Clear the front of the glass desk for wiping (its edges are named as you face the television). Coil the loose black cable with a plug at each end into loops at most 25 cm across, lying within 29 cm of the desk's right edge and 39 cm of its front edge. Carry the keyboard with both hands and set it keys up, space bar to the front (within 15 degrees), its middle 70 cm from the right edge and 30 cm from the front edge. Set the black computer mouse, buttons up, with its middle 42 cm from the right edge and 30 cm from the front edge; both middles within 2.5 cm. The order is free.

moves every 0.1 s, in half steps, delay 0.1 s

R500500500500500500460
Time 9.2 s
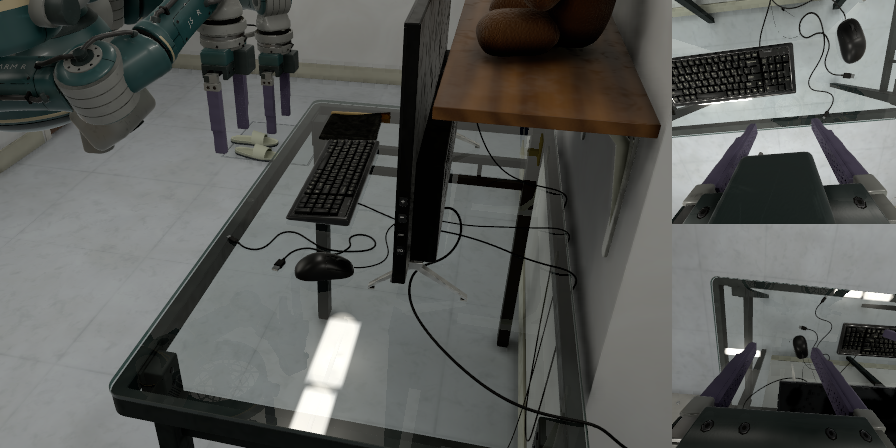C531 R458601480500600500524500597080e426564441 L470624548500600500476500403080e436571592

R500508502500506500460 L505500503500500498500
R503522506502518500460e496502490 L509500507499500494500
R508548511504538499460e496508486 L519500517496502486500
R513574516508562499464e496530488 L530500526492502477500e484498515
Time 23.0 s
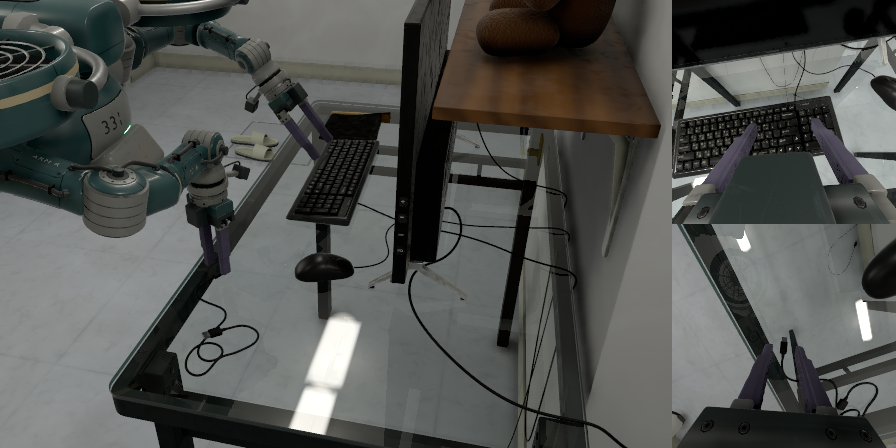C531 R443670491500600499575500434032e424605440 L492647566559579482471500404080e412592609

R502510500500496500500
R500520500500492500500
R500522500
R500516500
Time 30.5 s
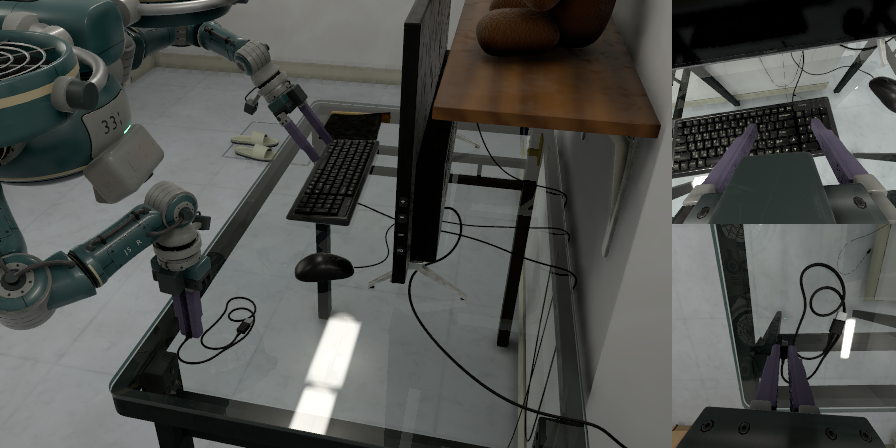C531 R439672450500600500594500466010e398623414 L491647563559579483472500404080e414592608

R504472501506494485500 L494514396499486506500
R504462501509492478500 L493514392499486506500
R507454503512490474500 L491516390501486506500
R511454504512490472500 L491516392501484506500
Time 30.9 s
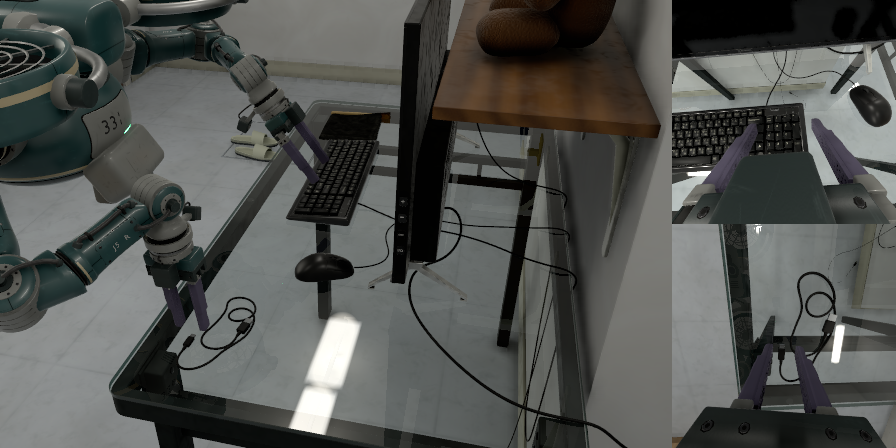C531 R440667450509599504595492469032e394621411 L490650543556582487480499402080e429599598

R515454506512490472500 L491516392501484506500e571524400
R519454507512490472500 L493516392501486506500
R523456506511490470500 L493514392501486504500
R528458508510490470500 L491516392499486504500
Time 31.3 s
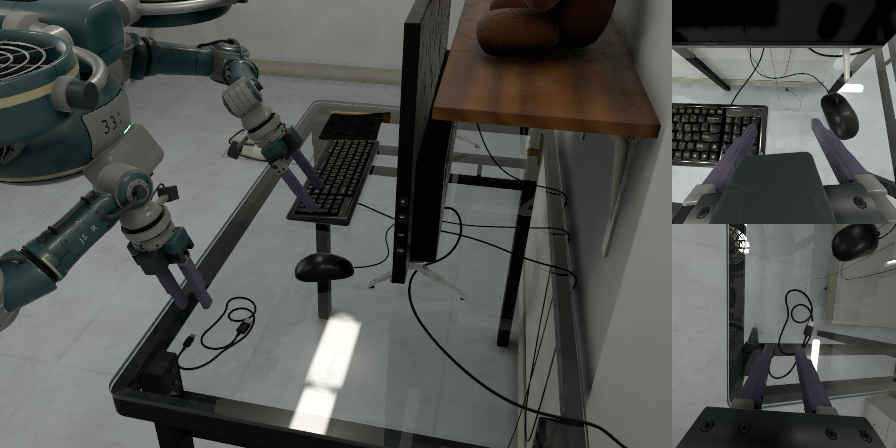C531 R443658451528595513594476475032e388618406 L489653521554584495491499400080e444605578

R530458510510490470500 L490516398499486504500
R532460511510490470500 L492516408501486506500
R534464511509490468500 L492516424501488504500
R532466509509492468500 L495514442500490502500
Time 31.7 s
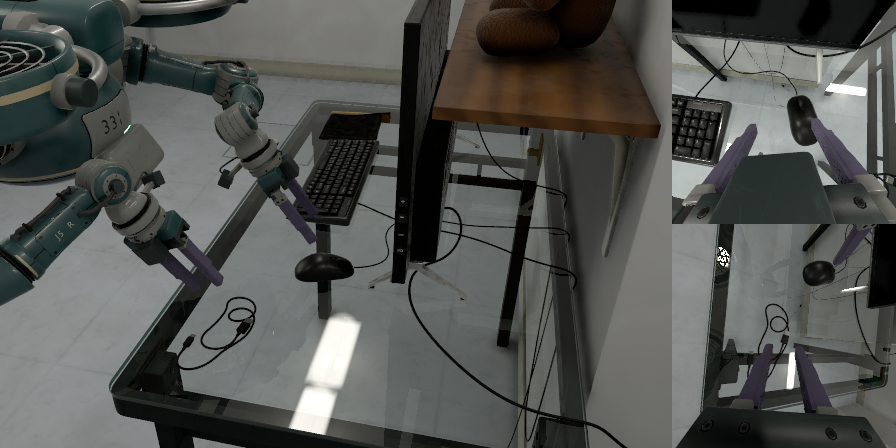C531 R449649453546586522588458479032e383616403 L488657500551586501502500400080e449608555

R526472508508492472500e474490488 L497516468500494502500
R519478507507494479500 L498516486e500500484
R513486506504496485500 L500512498
R509490503502498490500
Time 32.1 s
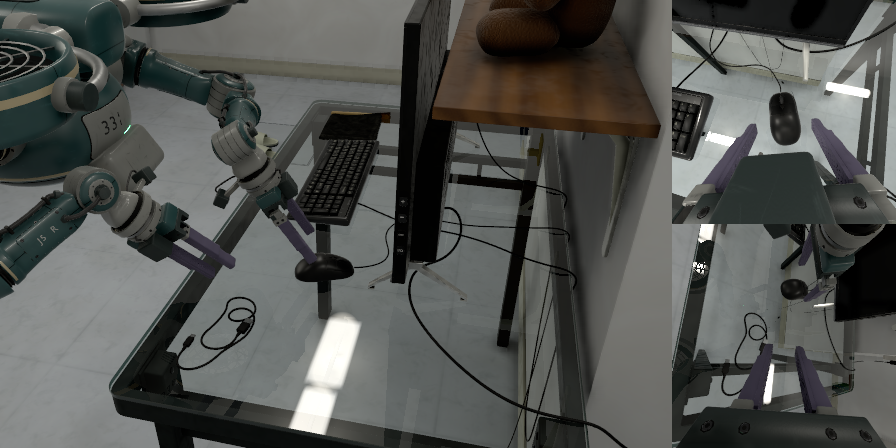C531 R454643454560574529580443481032e378615401 L487660492550587504507501400080e448609545

hold
L500500498500498500500
hold
hold
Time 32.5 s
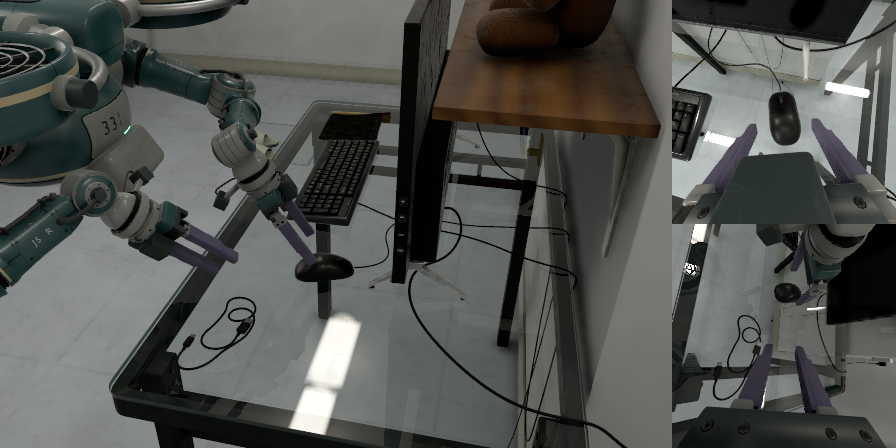C531 R455642455564571531577439481032e377614401 L487660492550587504507500400080e448609545

hold
L506510501
L510522502500498500500
L517538503500496500500
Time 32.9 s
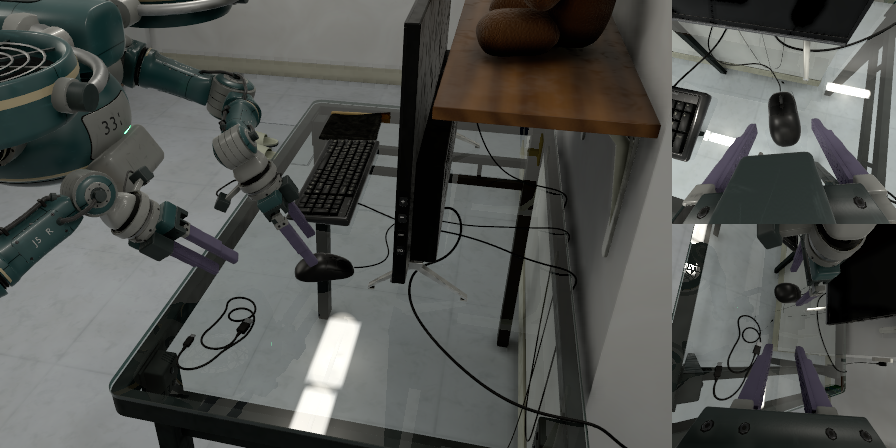C531 R455642455564571531577439481032e377614401 L488662492550587504508500400080e448609545

L521544505500496500500
L521540505
L517532503
L510522500
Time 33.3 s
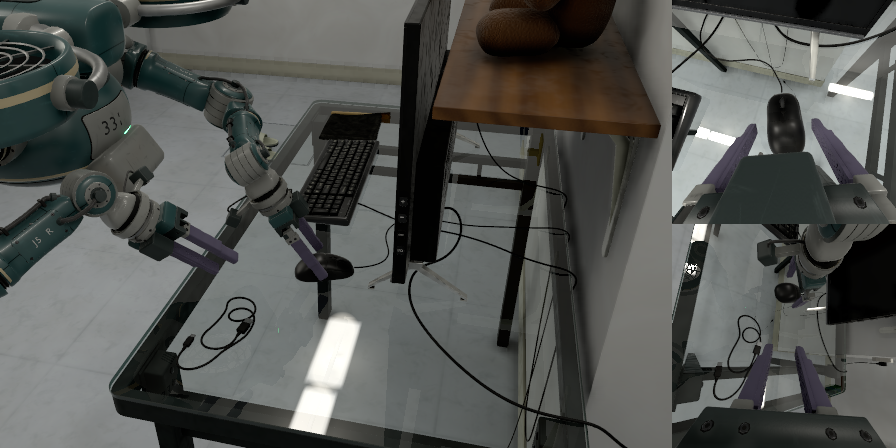C531 R455642455563571531577439481032e377615401 L491670493550587506510501401080e447613543

L506514499
L504506499498498500500
hold
hold
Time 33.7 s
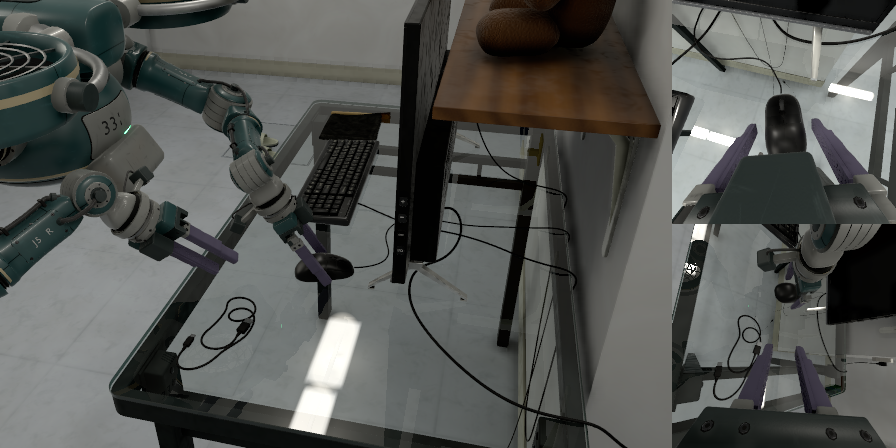C531 R455642455563571531577439481032e377615401 L493672493550587505511500401080e446614543

L500500500500500500470
hold
hold
hold
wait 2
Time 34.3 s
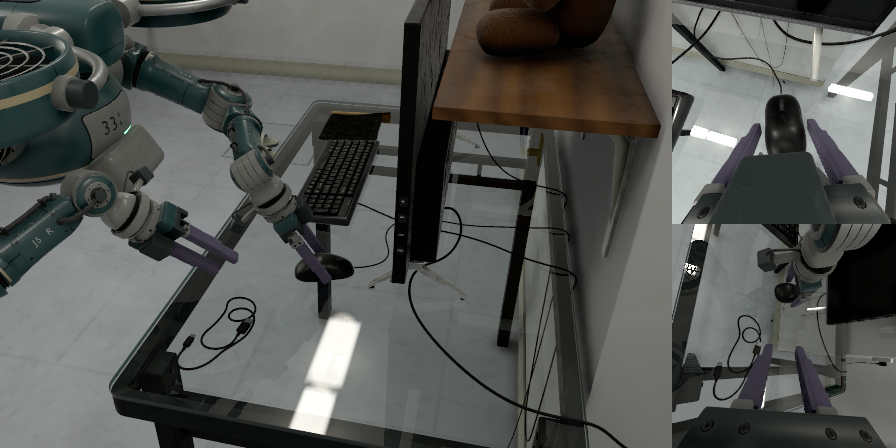C531 R455642455563571531577439481032e377615401 L493672493550587505511500401063e446614543

hold
hold
L500498500
L500490500
L505482503500500500490
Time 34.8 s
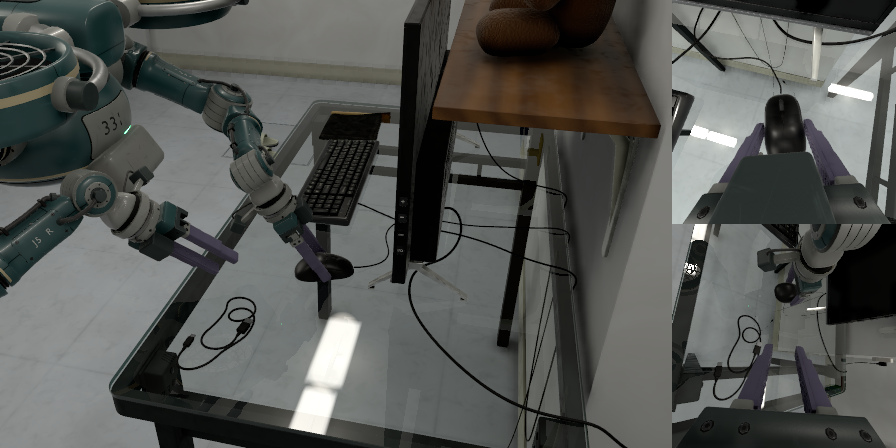C531 R455642455563571531577439481032e377615401 L493672493550587505511500401057e446614543

L527474516
L551472530500498500500
L576484545500496500500
L585502550500494498500
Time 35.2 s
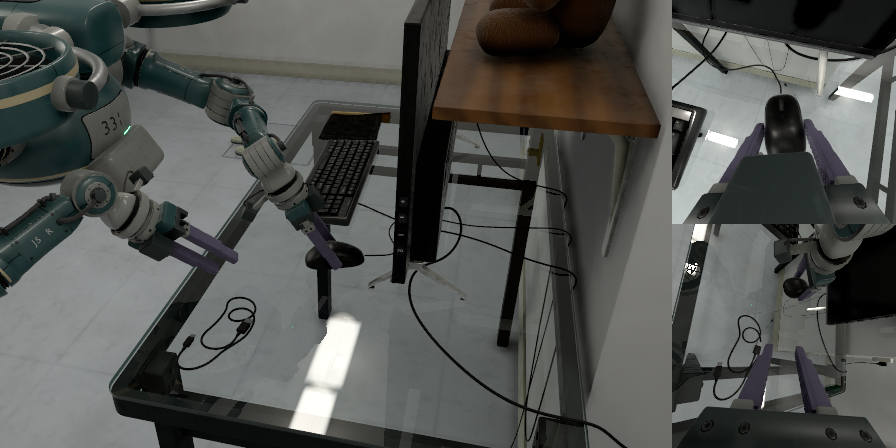C531 R455642455563571531577439481032e377614401 L500667497549587506512500401057e448611544

L560516535
L529524516
L507522505
L502516500
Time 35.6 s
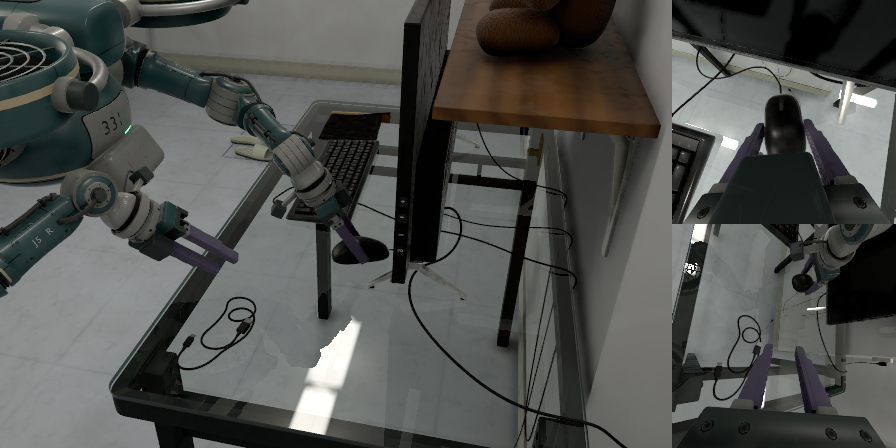C531 R455642455563571531577439481032e377614401 L510671504550586507514500401057e448611544

hold
hold
hold
hold
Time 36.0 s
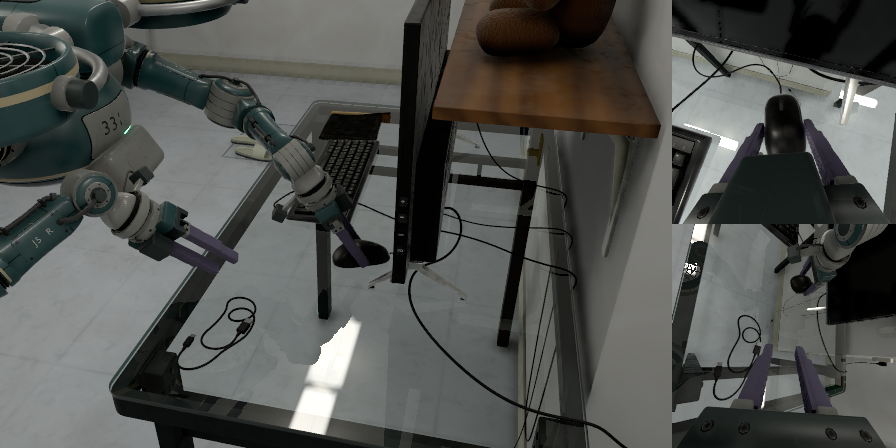C531 R455642455563571531577439481032e377615401 L510672503550586507514500401057e447612544

hold
hold
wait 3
L500500500500500502523
hold
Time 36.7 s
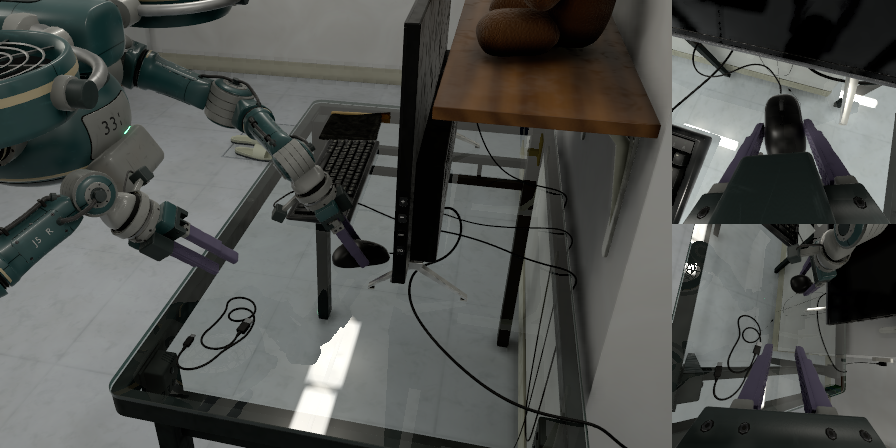C531 R455642455563571531577439481032e377615401 L510672503550586507514500401057e447612544

hold
hold
hold
hold
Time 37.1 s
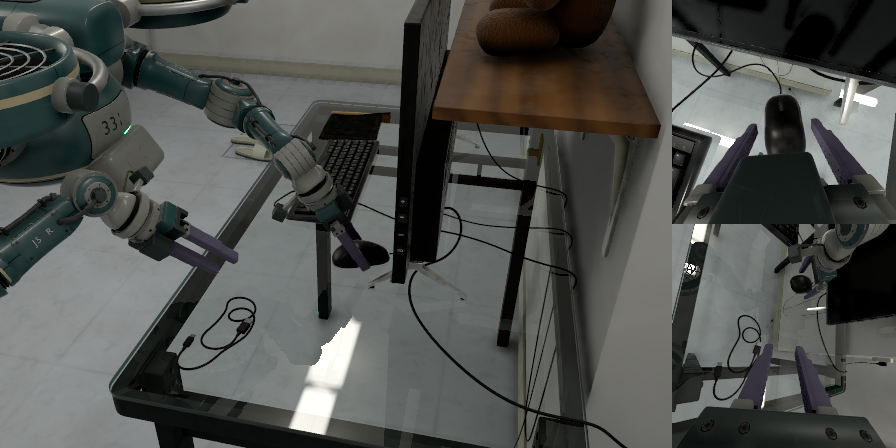C531 R455642455563571531577439481032e377614401 L510672503549587507514500401080e447611543

R503500506500500500468 L498492500502500498500
R504498514 L492478499
R511492529500500498500 L485450506504504497500e511476529
R517488546499498496500 L475418520505506495500e516462550
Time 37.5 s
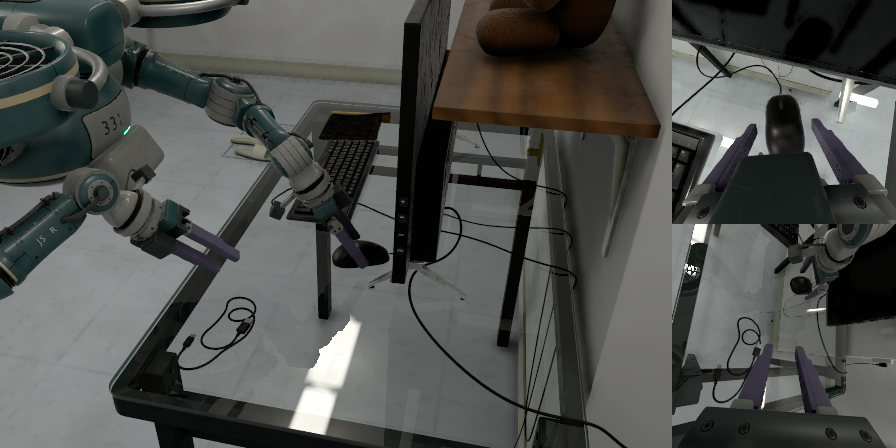C531 R456642457563571531577439481031e378615402 L509669503550586507513501401080e448611544

R523486559499498496500 L475412548507508495460
R524486563501498496500 L485434585509510495460
R524486563501498494500 L495456610509510495460
R522486563 L501466623509510495500
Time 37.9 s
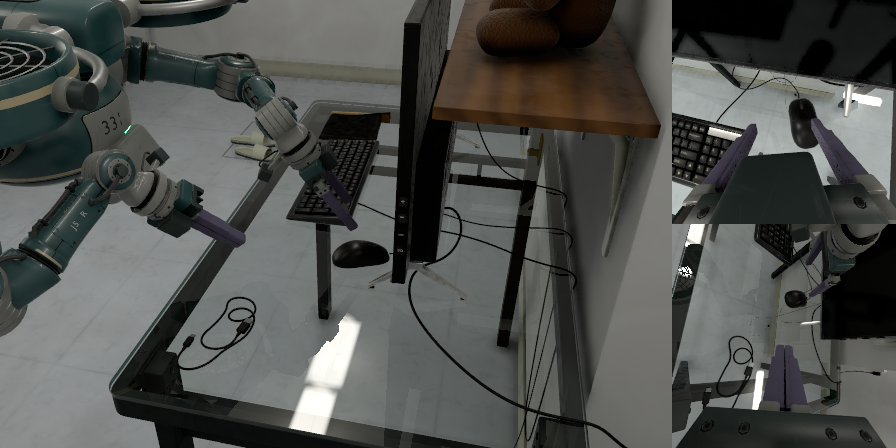C531 R460639468565569532575437482000e389621408 L505654515554584508507505400080e450605558

R522486563499500494500 L503470625509510493460
R524486563499498494500 L503472625511510492460
R524486563501498494500 L501472623511510494460
R524484561501498496500 L501472621511510494460e443474588
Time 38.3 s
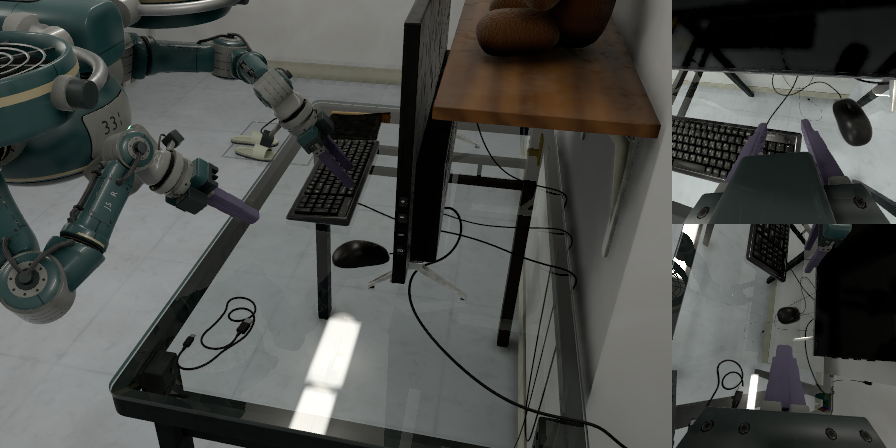C531 R465636481567567532573434483000e401624418 L505648540559580509500511401045e443601581

R522484563501498496500 L503472621509510495460e438468581
R522486563499498494500e536508563 L503472621509508495500
R524486561499498494500 L503472621511508492500
R522486561499498496500 L503470621511510492500
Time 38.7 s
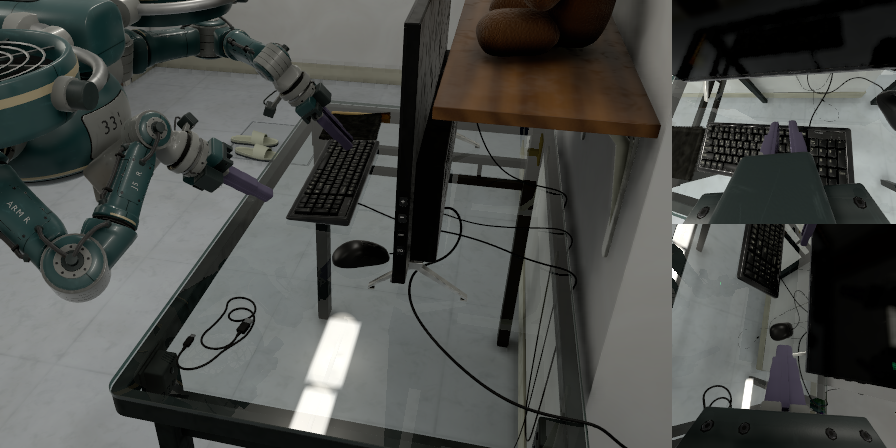C531 R470633494569564533571432484000e410625430 L506642565563577510494518402009e431596597

R524486561501498494500e525498559 L503470621511510494500
R524486563501498494500e518506566 L503470621511508494500
R522486563501498494500 L503470623511508492500
R522484561 L501472621511508492500
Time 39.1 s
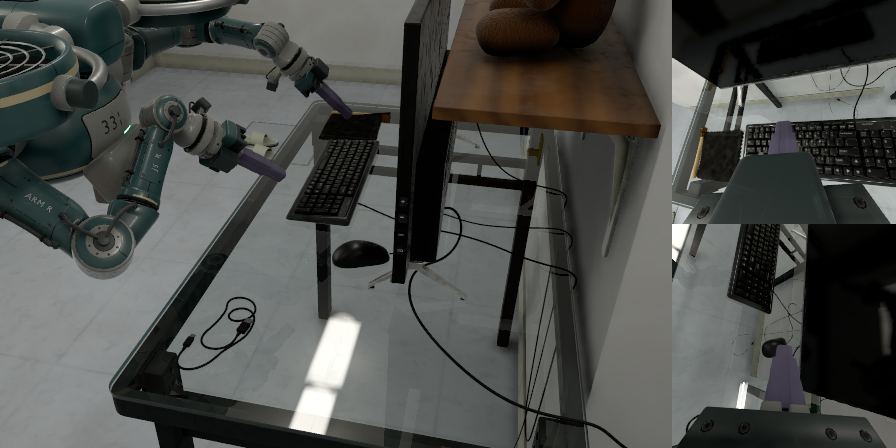C531 R475630507571562534569429485000e415625442 L506636590567573511488526404000e417592606

R524484561499500494500 L501472621511508494500
R524486561501498494500 L503470621511508494500
R522486561501498494500 L502470617513510494500
R521486555501498494500 L503474609513510494500
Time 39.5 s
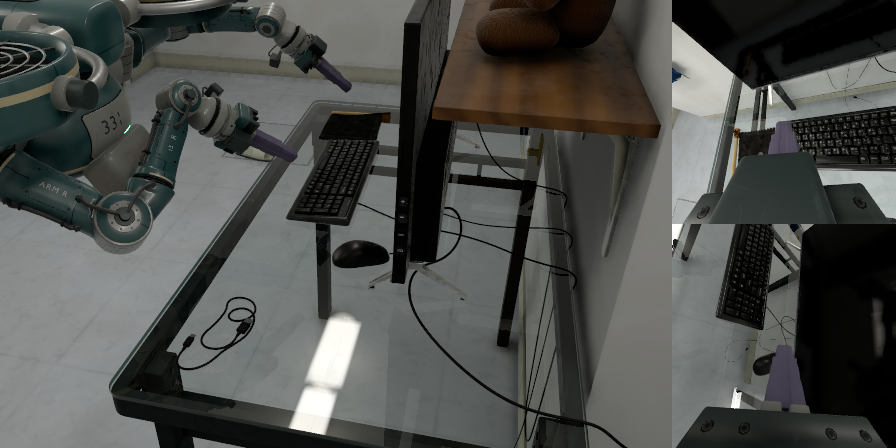C531 R479627520573559534566427485000e419622454 L506630615571569512484533407000e408590610

R518488548 L503478595511508494500
R514490538499498496500e508480527 L502482577509506495500
R511492529499498496500 L501486557509504495500
R507494519 L502490536
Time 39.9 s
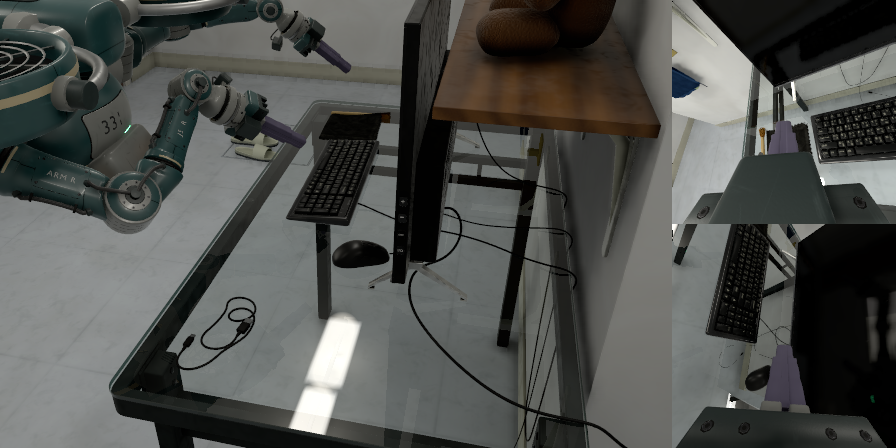C531 R483625529574557535564425486000e420619462 L506625633575565513481540410000e408589610

R504498510 L501494520504502499500
hold
hold
R500500500
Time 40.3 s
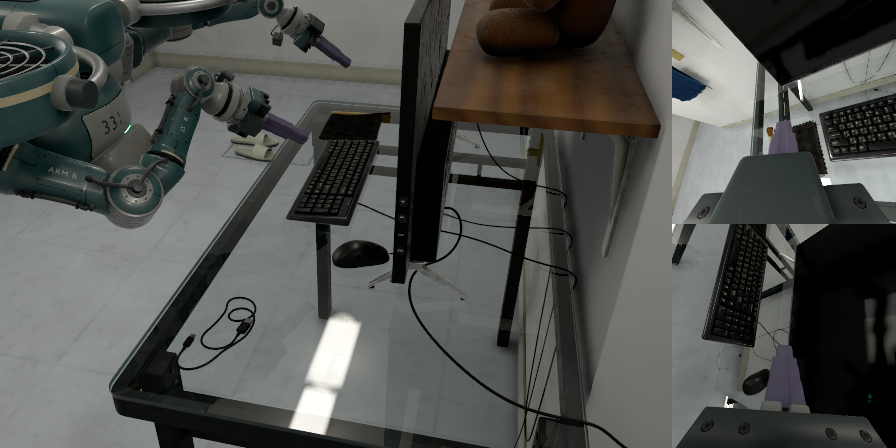C531 R483625531575556535564424486000e421617464 L506624637575564514480542412000e409590609

hold
L500502500
R500506500e500506500 L500508500e498508500
R500518500e500518500 L500518500e498520500
R500532500e500532500 L500532500e498534500
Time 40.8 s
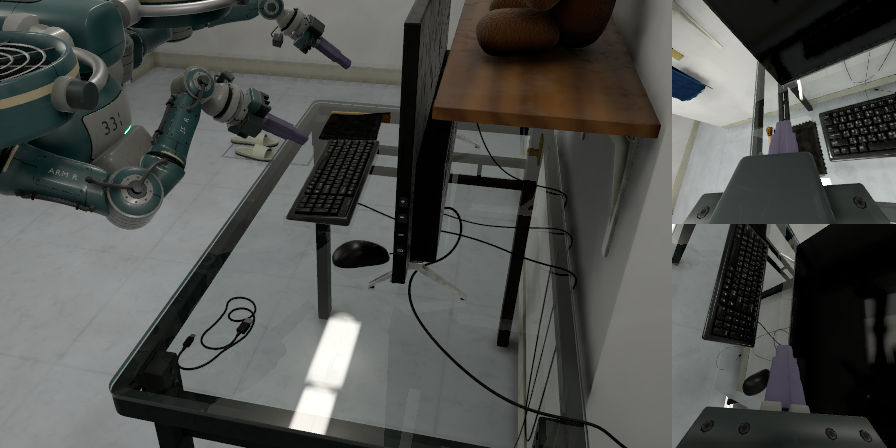C531 R484625531575556535564424486000e421618464 L507625637575564514480543412000e409590609

R500544500e500542498 L500544500e498542500
R500554500e498550498 L500554500e498544500
R500554498e498550498 L500552500e498544500
R500548498e498546500 L500546500e498544500
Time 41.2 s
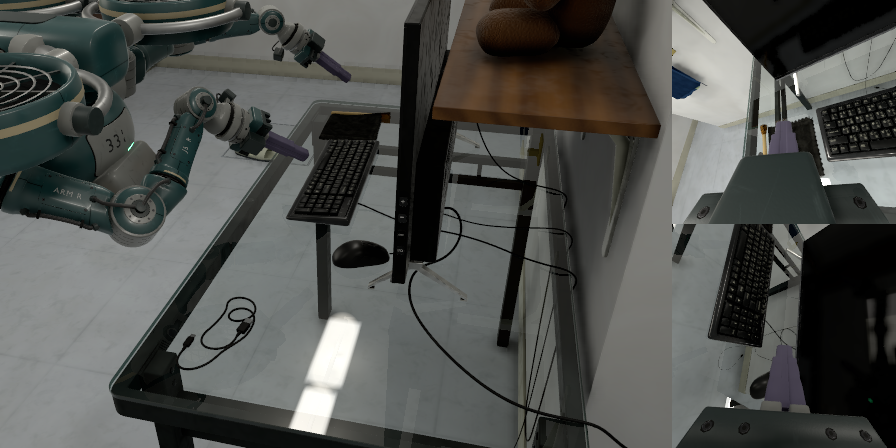C531 R484635531575556535564424486000e420626464 L506635637575564514480542412000e409598609

R500544500e500544500 L500544500e498544500
R500542502e500542500 L500542500e498542500
R500544500e500542500 L500544500e498542500
R500540500e500540500 L500540500e500542500
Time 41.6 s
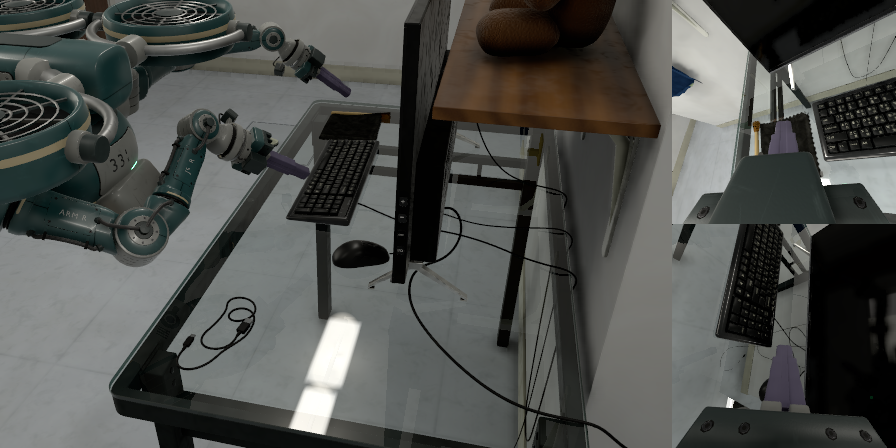C531 R484644531575556535564424486000e420635464 L506644637576564514480543412000e409607609

R500540500e500540500 L500540500e500542500
R500540500e500540500 L500540500e498540500
R500540500e500540500 L500540500e498540500
R500536500e500540500 L500538500e498540500
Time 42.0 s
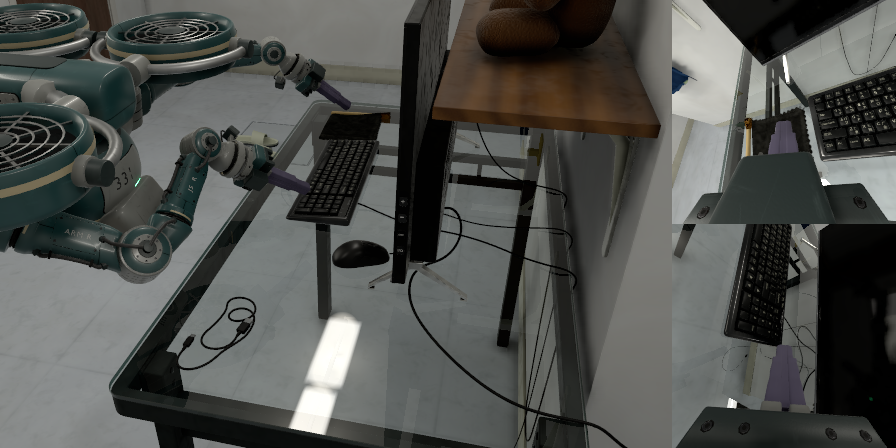C531 R484653531575556535564424486000e420644464 L506652637575564514480543412000e409615609

R500538500e500540502 L500540500e500540500
R500540500e500540500 L500540500e500540500
R500538500e502538500 L500538500e500540500
R500528500e504534501 L500528500e500540500
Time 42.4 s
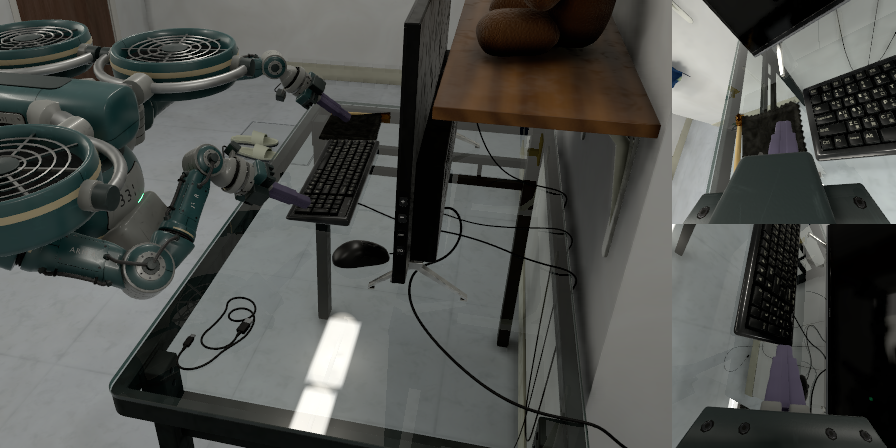C531 R484661531575556535564424486000e420652464 L506661637575564514480542412000e409623609

R500514500 L500514500e500526500
hold
hold
hold
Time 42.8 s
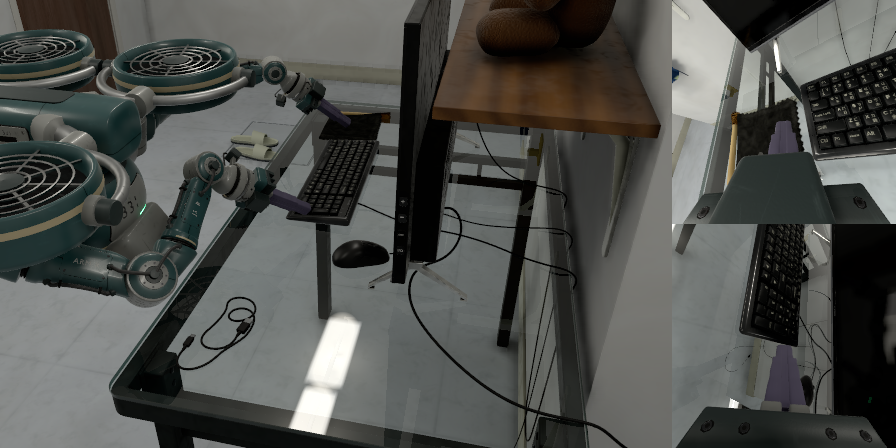C531 R484663531575556535564424486000e421656464 L506663637575564514480543412000e409629609

hold
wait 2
Re507490491
Re512480484
R500502500e512478484 L500504500
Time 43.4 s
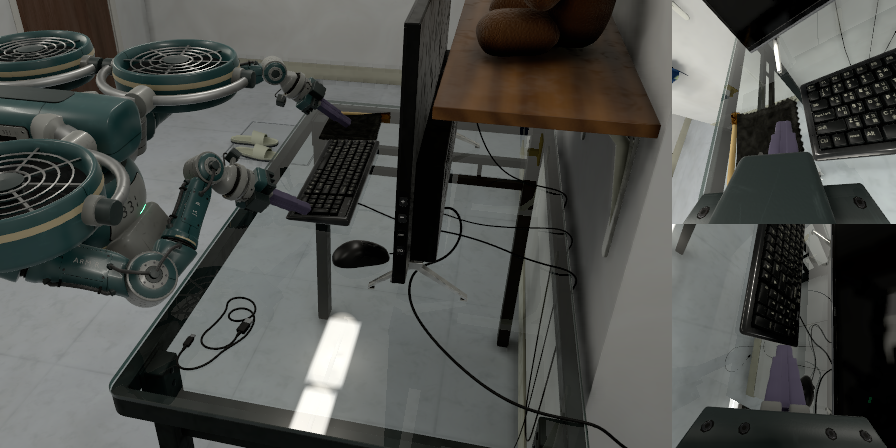C531 R484664531575556535564424486000e421656464 L506663637575564514480542412000e409629609

R498512502e503494493 L500512500
R498522502e494514501 L498524498
R499534504e490522504 L497532496
R501534506 L499534494
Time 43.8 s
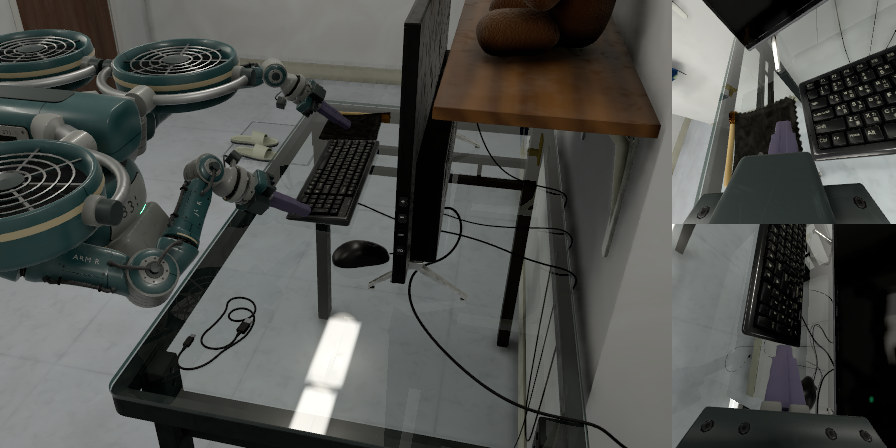C531 R483666531575556535564424486000e422654462 L506666637575564514480542412000e409629609

R504526510 L498526488
R504514515 L498514484
R503506518 L496504485
R502500516 L496500486
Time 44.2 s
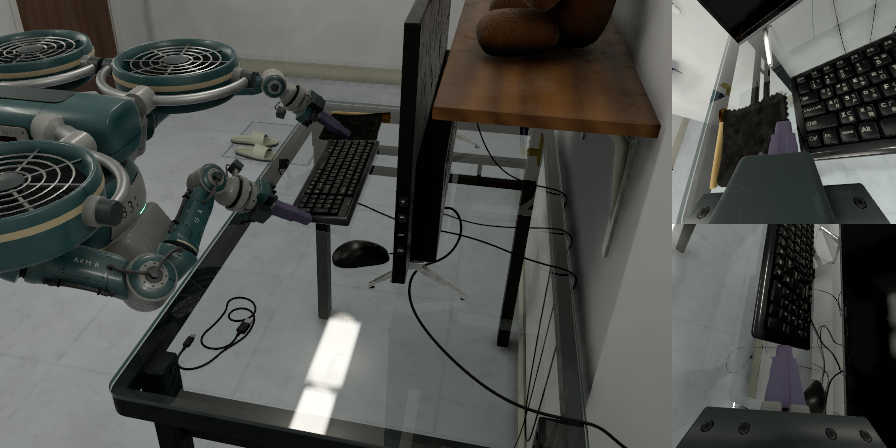C531 R484671533575556535564424486000e421657463 L506671634576564514480542412000e408629610

R500500516 L498500486
R500500516
R500500516502498500500 L502498486
hold
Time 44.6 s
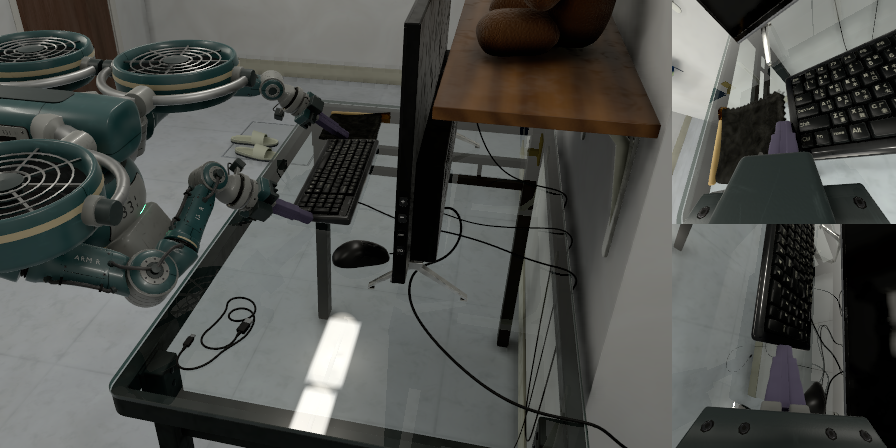C531 R484671534575557534564424486000e421656465 L505671634575564516481543412000e407629610

hold
hold
hold
hold
hold
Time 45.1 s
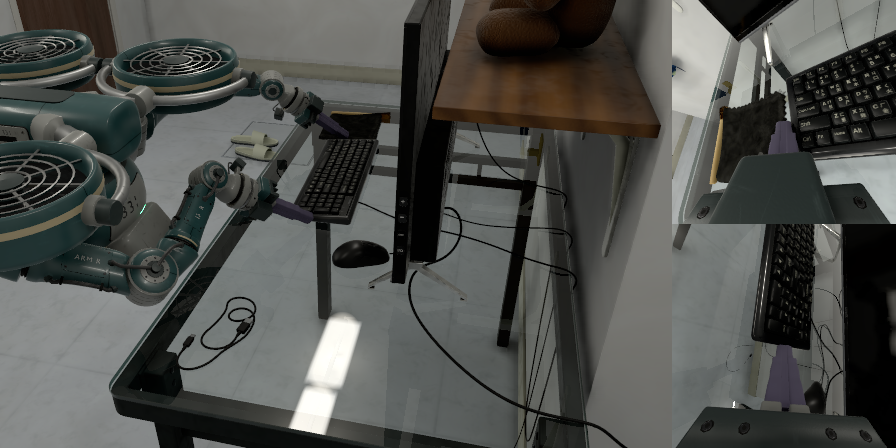C531 R485671534575557533563424486000e421656466 L505671634575564516482544412000e406629610

hold
R499500516 L501500480
R501500518e504490501
R501498518 L501498478
R501494518 L503494477
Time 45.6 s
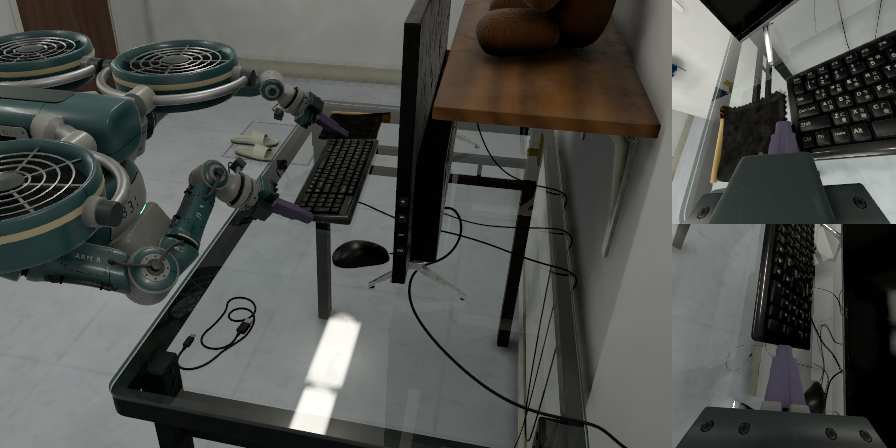C531 R485671534575557533564424486000e421655466 L505671634575564517482544412000e406629610

R499486518 L503484479
R499476518 L503478479
R507468517 L510472474
R520466511506494497500 L520470471496506499500
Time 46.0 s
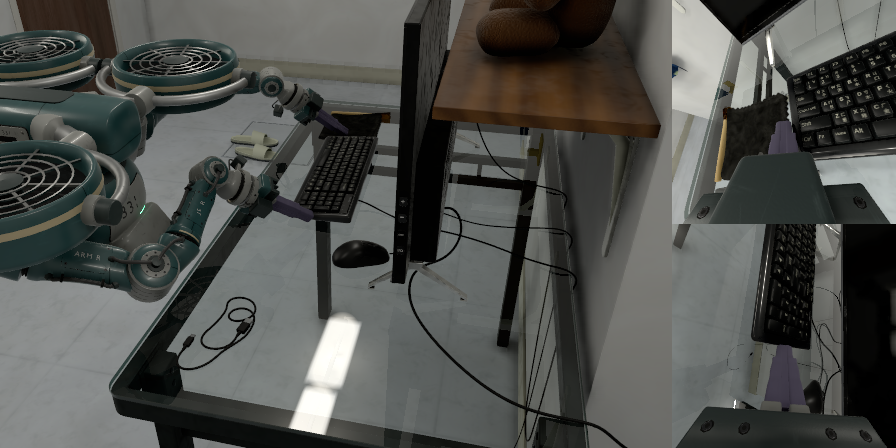C531 R485669534575558532564425486000e422654466 L505668634575564517483544412000e406629610

R543472501506492497500 L538478460494504499500
R561480490506492497500 L555488451
R572486485506492497500e510472488 L566494445496504499500
R572490485506490497500e511468490 L566496445496502499500
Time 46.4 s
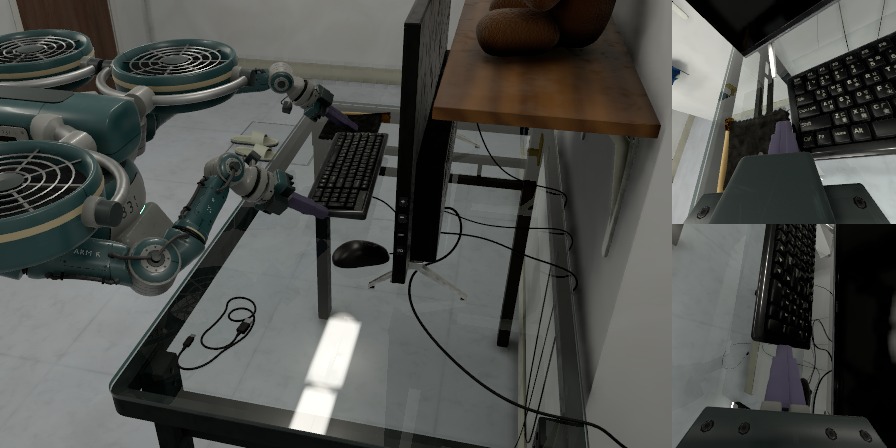C531 R494666530574558533565425487000e423650465 L513665630575564518484544412000e412629608

R573492487e506468497 L565498447
R569496487505492495500 L561500448496504499500
R552504496 L548508456496504499500
R531512505506494497500 L531516465
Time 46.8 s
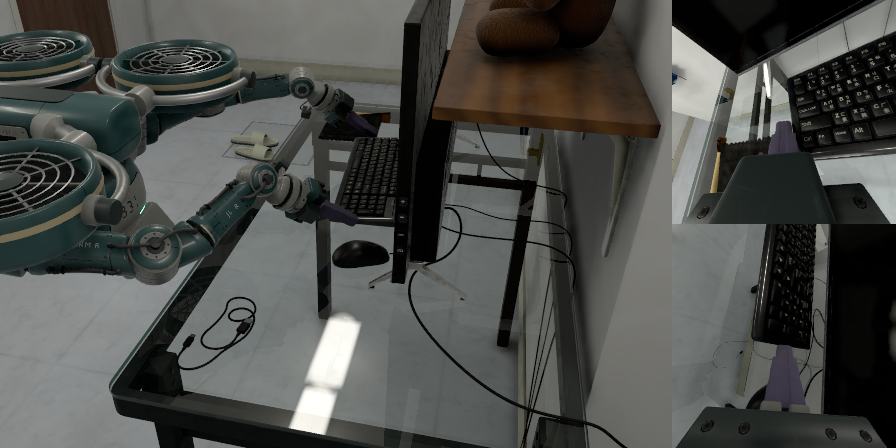C531 R508666523573558535565425489000e425644464 L524665624574564520486544411000e424631602

R512514514 L516522473
R503514520 L508520476
R499508522 L505512479
R499502520 L505506481
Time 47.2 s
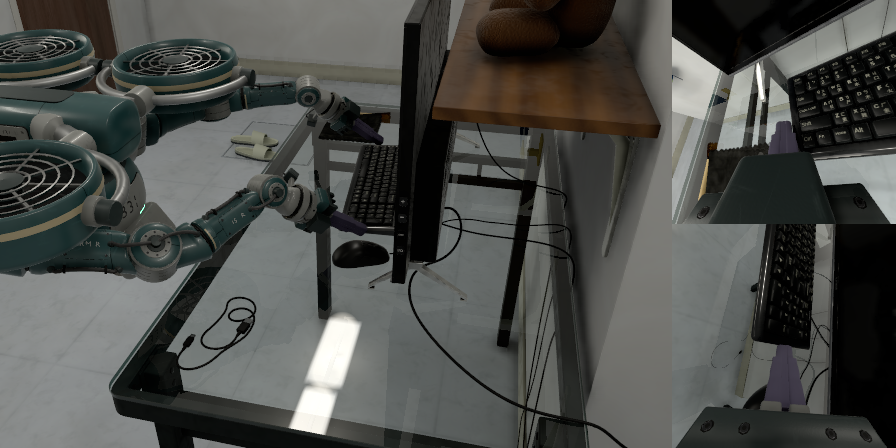C531 R511671522573558536565425490000e425643466 L527670623574564520486544411000e428633600

R496498515 L506502485
R495498507 L505498491
R494498499 L504496497
R495496491 L504494501
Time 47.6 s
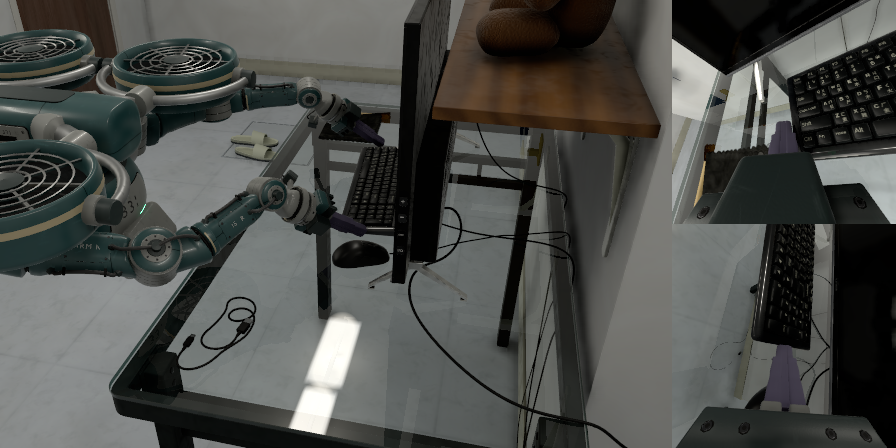C531 R511671522573557537564424489000e425645464 L527670623575564519485543411000e428633599

R496490490 L503490504
R497482494 L498484502
R494468501 L492470503
R488456504502500500540 L486456504500500500540
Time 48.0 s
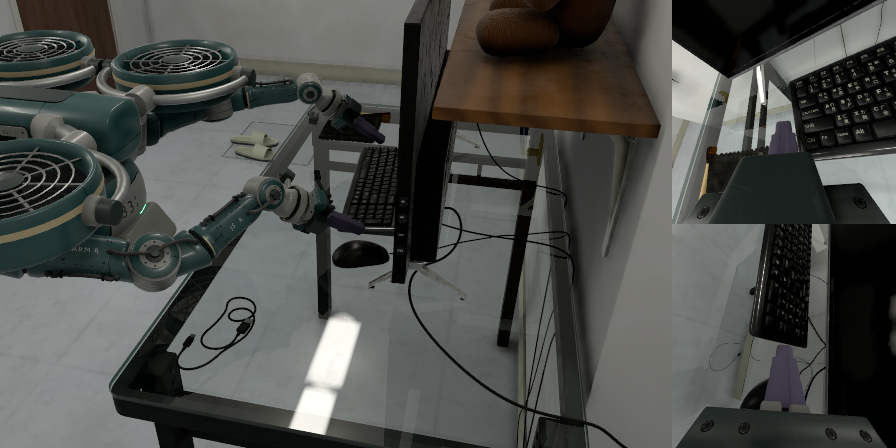C531 R510668520573557538564424489000e425646462 L527668623575564517484542411000e429633599

R469444511500500500540e503482483 L467444507500500500540
R448438518500500500540 L445436513500500500540
R433438525500500500540 L432438517500500500540
R431444525500500500540 L432444517500500500540
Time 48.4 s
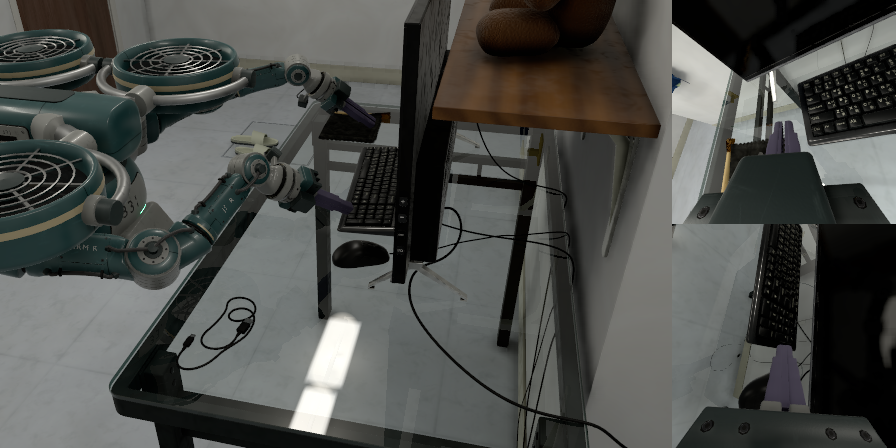C531 R503657523573556539564424489002e426642459 L520656625575564517484543411007e423630603

R448458518500500500540 L447458512500500500540
R465472511500500500540 L465472508498500500540
R485486504500500500540 L484488502498500500540
R494496501500500500540 L494496501500500500540
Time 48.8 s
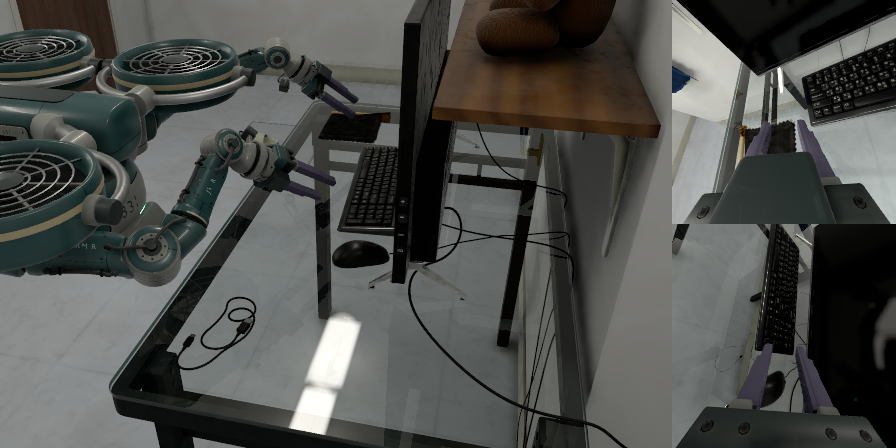C531 R493649526573556539564424489038e426641459 L510649627575564517484542411043e413628608

R500500500500500500537 L500498500500500500533
L500500500
hold
hold
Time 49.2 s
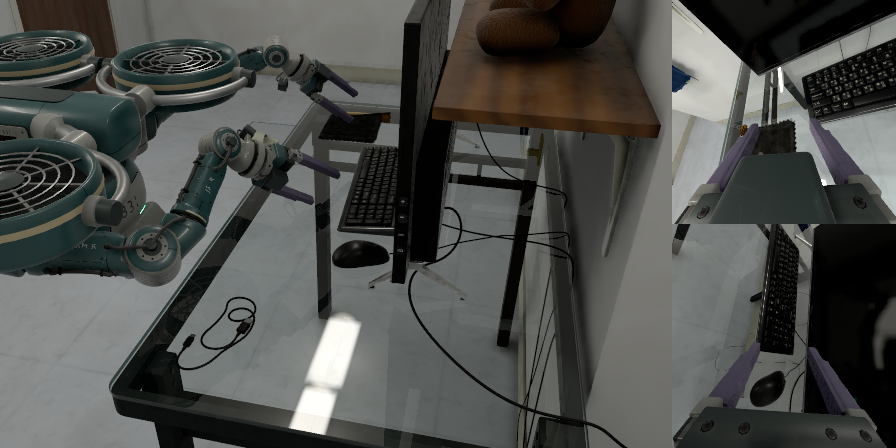C531 R493649526573556538564424489074e426641459 L509648627575564517484542411079e412627608

hold
hold
hold
hold
